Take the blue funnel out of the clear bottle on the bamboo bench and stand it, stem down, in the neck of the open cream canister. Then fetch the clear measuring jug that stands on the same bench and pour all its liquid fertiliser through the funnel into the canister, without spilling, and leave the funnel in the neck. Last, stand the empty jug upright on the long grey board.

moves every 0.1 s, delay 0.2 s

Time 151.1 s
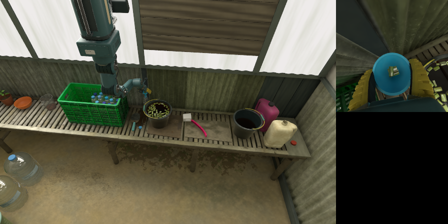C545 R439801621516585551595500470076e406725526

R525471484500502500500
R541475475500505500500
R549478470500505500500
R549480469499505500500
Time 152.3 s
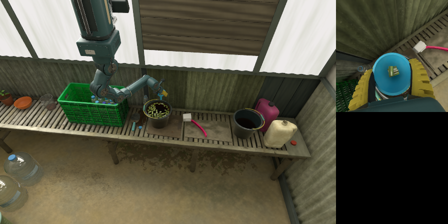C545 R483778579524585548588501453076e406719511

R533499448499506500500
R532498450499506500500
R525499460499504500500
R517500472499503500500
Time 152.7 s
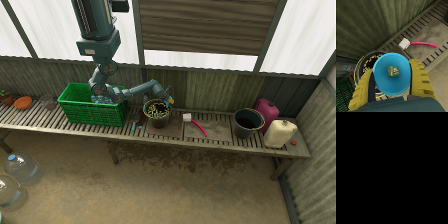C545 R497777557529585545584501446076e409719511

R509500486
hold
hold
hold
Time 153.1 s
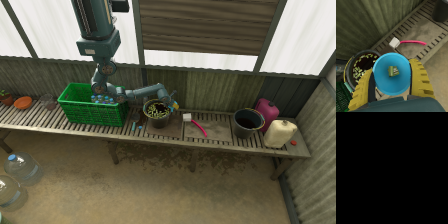C545 R503777546530585544582500443076e411719512

hold
B500497500
B500492500
B500487500
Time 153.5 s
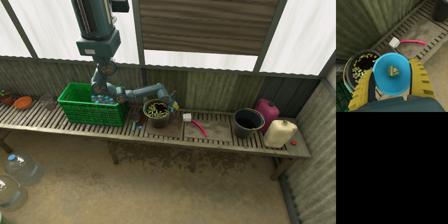C545 R504777546530585543582500443076e412719512

B500482500
B500476500
B500471500
B500466500
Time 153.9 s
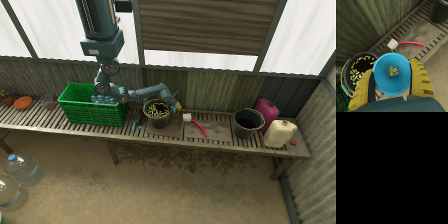C545 R511777546530585543582500443076e419719511

B500461500
B500457500
B499453500
B499449500
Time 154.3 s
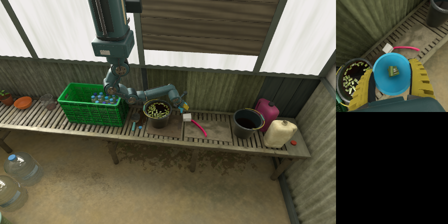C545 R528777544530585543582500443076e436719509

B500445500
B500441500
B500438499
B500436499
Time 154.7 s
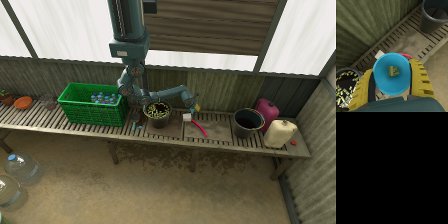C545 R552777542530585543582500443076e460719507

B500433500
B500431500
R501499500 B499430500
B499429500
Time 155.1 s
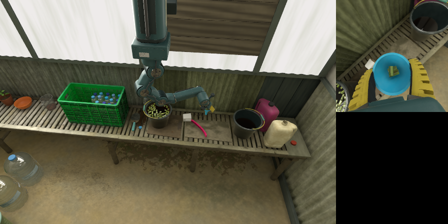C545 R582777539531585543582500443076e490719504

B500427500
B500427500
B500427500
B500427500
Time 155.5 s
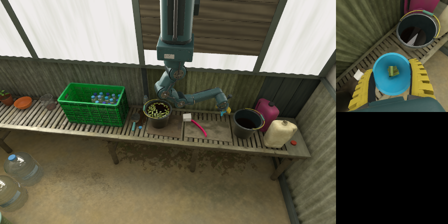C545 R614776536531585543582500443076e522719501

B500428500
B500429499
B500431499
B500433500
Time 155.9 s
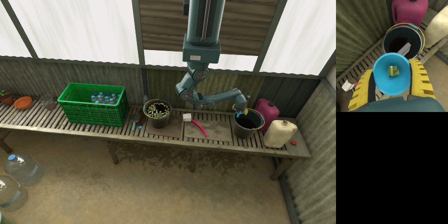C545 R646777533531585543582500442076e554719498

B500435500
B500437500
B500441500
B500444500
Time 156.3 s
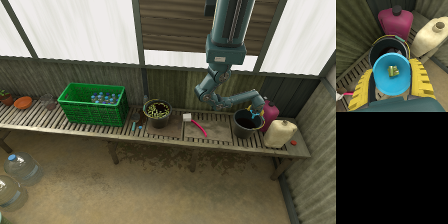C545 R675777530531585543582500442076e583719495

B500448500
B500452500
B500456500
B500460500
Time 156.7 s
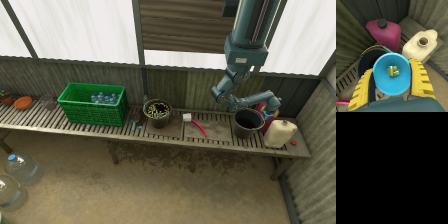C545 R698777528530585543582500442076e606719493

B500465500
B500470500
B500475500
B500480500
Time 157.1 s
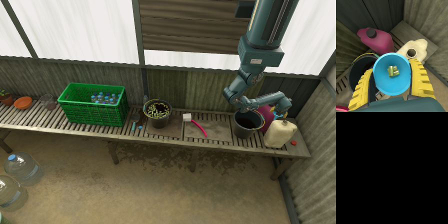C545 R714777526530585543582500442076e622719492

B500486500
B500491500
hold
hold
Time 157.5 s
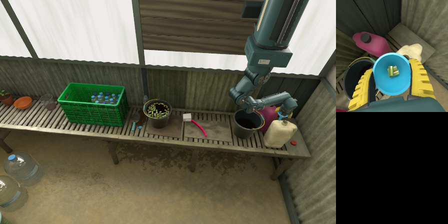C545 R721777525530585543582500442076e628719491

hold
hold
hold
R518502500500500501500
R535506500500500502500
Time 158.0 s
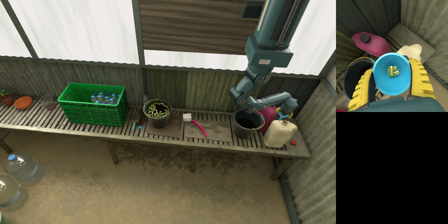C545 R721777525530585543582500442076e628719491

R536511500
R524520498499500501500
R512526499
R504526500
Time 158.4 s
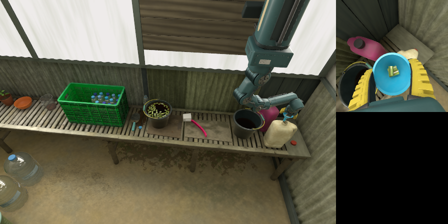C545 R733781526528586544582502443076e644719495

R498523499
R499517499
R500511500
R500507500500500500510
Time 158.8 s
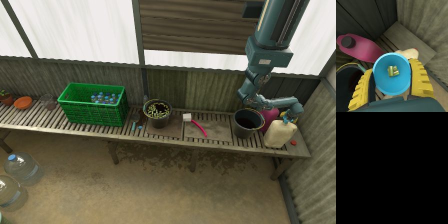C545 R735791525528586543582502443076e647720495

R500503500
hold
hold
hold
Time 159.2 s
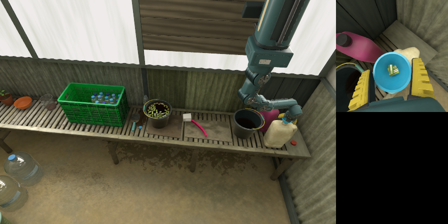C545 R735794525528586543582502443091e647720495

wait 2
R500501500
R500502500
R500502500
hold
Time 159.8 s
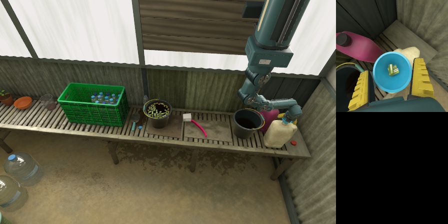C545 R735794525528586543582502443092e647720495

hold
R493490491
R486478482
R479469484500498501500
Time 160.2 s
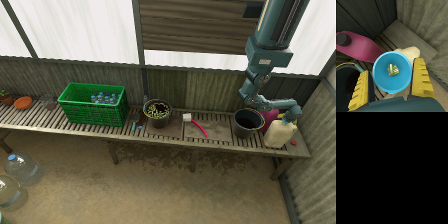C545 R734792524528586543582502443092e645720495

R476464495499494501500
R471476518497487501500
R467492541495480502500
R466500553494477503500
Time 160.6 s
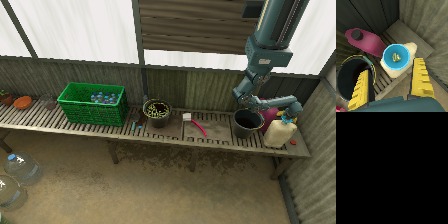C545 R723780523524587544587501451092e635719492

R466501554495478502497
R464502552495478502500
R461502549495477502496
R457502545495477501500
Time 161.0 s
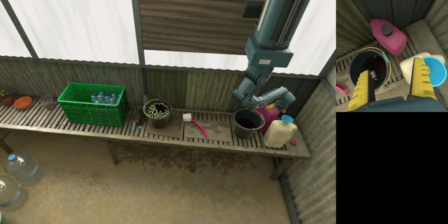C545 R708780545507591541598501482089e633719496

R451502540495477500500
R449502536494477500500
R449502535495477499497
R447502533495476499500
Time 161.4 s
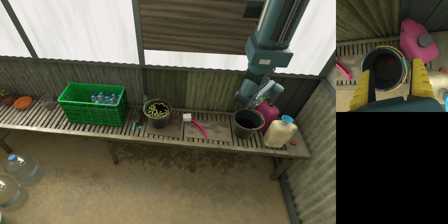C545 R687781563494595532599500516088e630719499

R444503530495476499500
R443502524495476498500
R440502517495476497500
R439502513496476497500
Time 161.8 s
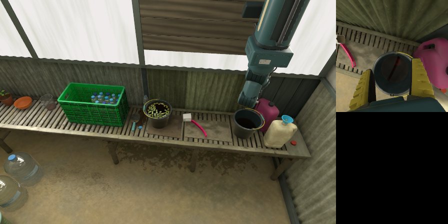C545 R663782576488597521587500550085e627719502

R439502511496476497496e489497502
R439503507496476496500e490496503
R438503503496475496495
R438503496497475496500
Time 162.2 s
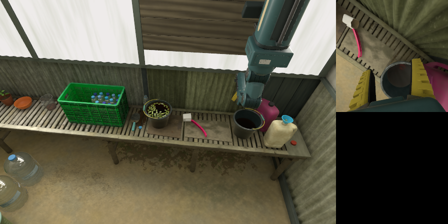C545 R636783580489599510563499578081e622718503

R439502491498475495500
R440502486498474495500
R442502487498475495500
R454502489498481496500
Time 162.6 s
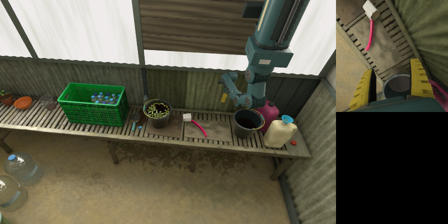C545 R609784576495600503529499596080e617719500

R469501492499487497497
R485501496499493499500
R495501499
hold
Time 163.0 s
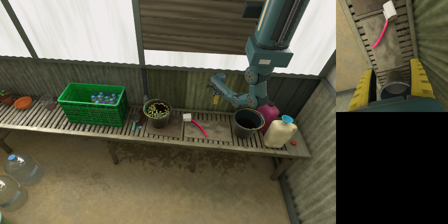C545 R594785572501600500507500600078e614719501

hold
hold
hold
B500502500
B500505500
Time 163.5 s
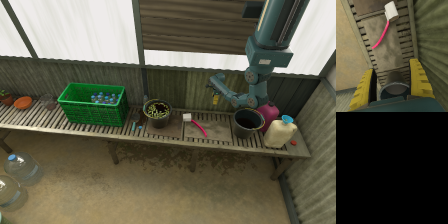C545 R594785573500600500507500600078e614719501

B500510500
B500516500
B500522500
B500527500
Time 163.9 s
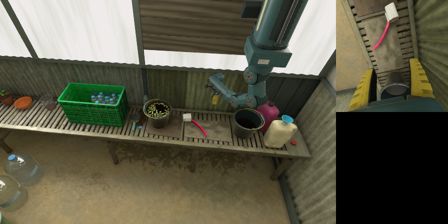C545 R591785573500600500507500600078e610719501

B500532500
B500537500
B500541500
B500546500
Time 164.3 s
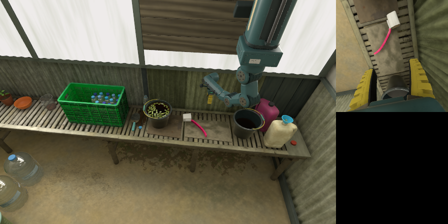C545 R579785574500600500507500600078e596719503

B500550500
B500554500
B500557499
B500561499
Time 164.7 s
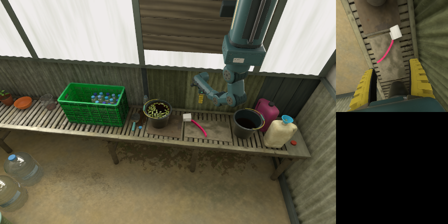C545 R558785576500600500507500600078e575719505

B500564500
B500566500
B500568500
B500570500
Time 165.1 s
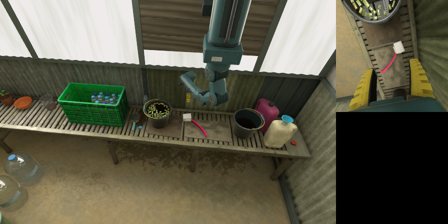C545 R531785579500600500507500600078e547719507

B500571500
B500572500
B500573500
B500573500
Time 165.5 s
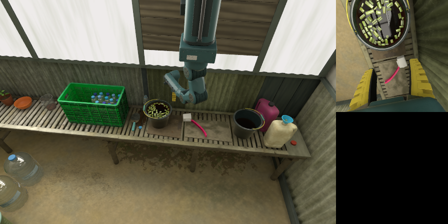C545 R500785582500600500507500600078e515719510

B500573499
B500572499
B500571500
B499569500
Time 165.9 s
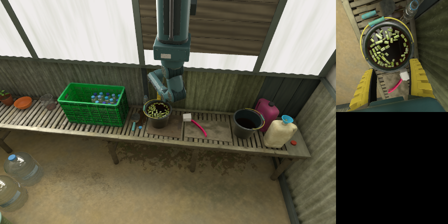C545 R467785585500600500508500600078e483719514

B499567500
B500565500
B500563500
B500559500
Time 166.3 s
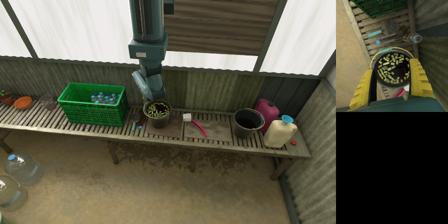C545 R437785588500600500508500600078e453719516

B500556500
B500552500
B500548500
B500544500
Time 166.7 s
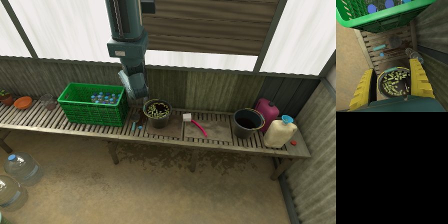C545 R411785590500600500508500600078e428719519

B500539500
B500534499
B500529499
B500525500
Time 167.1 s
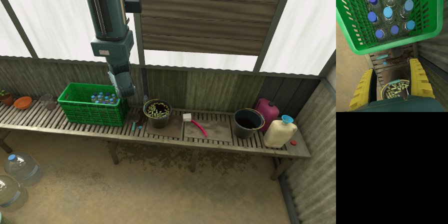C545 R393785592500600500508500600078e411719520

B500519500
B500514500
B500508500
B500504500
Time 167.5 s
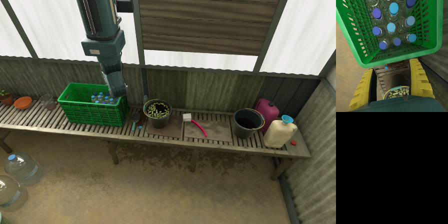C545 R383785593500600500508500600078e402719521

B500503500
B500508500
B500514500
B500520500
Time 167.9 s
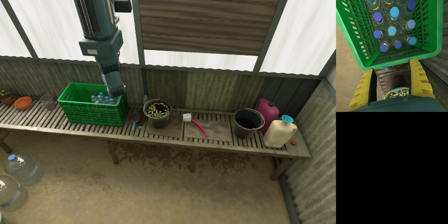C545 R381785593500600500508500600078e399719522

B500525500
B500530499
B499535499
B499540499
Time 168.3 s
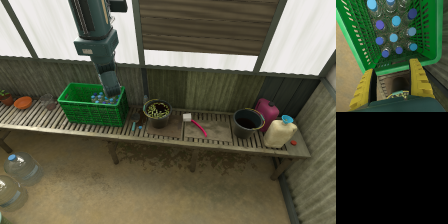C545 R371785594500600500508500600078e389719523

B500544500
B500548500
B500552499
B500556499
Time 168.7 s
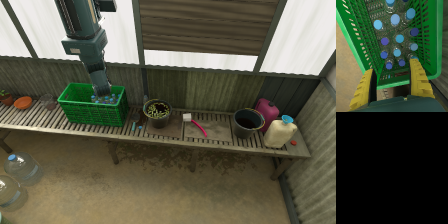C545 R353785596500600500508500600078e370719524

B499560499
B499563499
B500565499
B500567499
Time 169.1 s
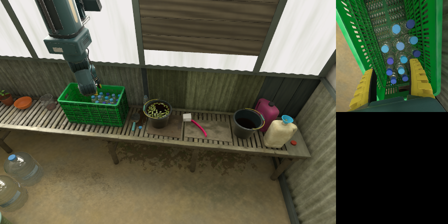C545 R328785598500600500508500600078e344719527

B499569499
B499571498
B499572498
B499573499
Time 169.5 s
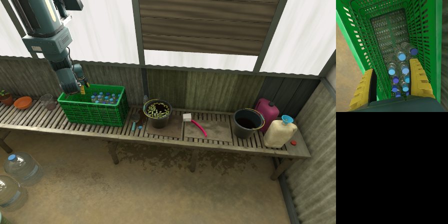C545 R299785601500600500509500600078e313719530

B499573499
B499573499
B499572499
B499571499
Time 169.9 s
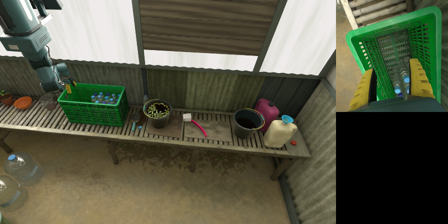C545 R267785605500600500509500600078e281719533

B499570499
B498568499
B498565499
B499563499
